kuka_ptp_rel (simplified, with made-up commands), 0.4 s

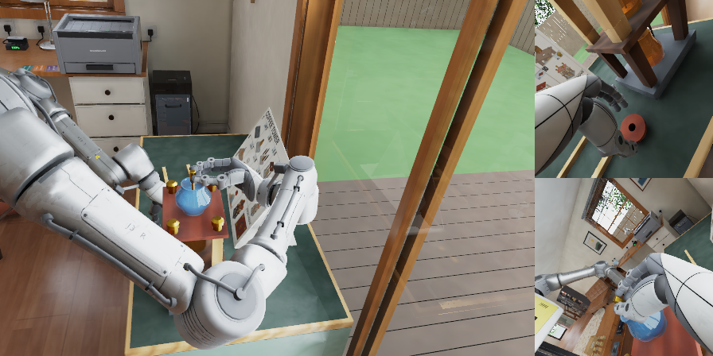R joints 16 53 -15 95 142 -85 7, 443 -245 353, -76 65 -4, 65 76 -4, 10, tips 16 37 135, 26 63 136, 6 63 135, -11 47 60. L joints 48 26 -92 93 29 -33 32, 499 -69 47, 0 0 -100, -37 93 0, 64, tips 12 -11 134, 25 -90 135, 7 -92 135, -11 -44 71. Torso joints 922. Base. Camera -70 -775 866, 68 46 -57, 60 -79 9

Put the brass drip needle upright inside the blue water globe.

R: PTP_REL {A1 0.06, A2 0.04, A3 0.03, A4 0.01, A5 0.04, A6 0.00, A7 0.08}
R: GRIP(15.5)
R: SET_thumb({thumb_x -0.3, thumb_y -2.9, thumb_z 0.2})
R: SET_index({index_x 0.0, index_y 3.7, index_z 0.2})
R: SET_middle({middle_x 0.0, middle_y 3.5, middle_z 0.2})
L: PTP_REL {A1 -1.60, A2 -1.65, A3 -0.30, A4 -4.15, A5 -0.40, A6 2.41, A7 -1.32}
L: GRIP(50.8)
L: SET_thumb({thumb_x 1.0, thumb_y -5.4, thumb_z 0.0})
L: SET_index({index_x 0.0, index_y 5.9, index_z 0.0})
L: SET_middle({middle_x -0.1, middle_y 6.5, middle_z 0.1})
